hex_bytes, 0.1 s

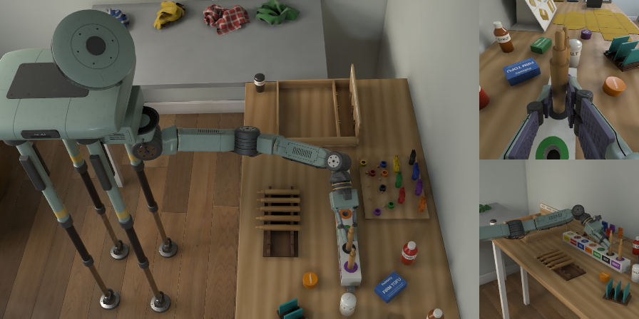R 243 1572 953, 8 48 -87, -100 0 -9, 19. Base. Camera 1680, -5 77 63, 100 7 0

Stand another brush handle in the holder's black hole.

7E680080F800800800E86800800800
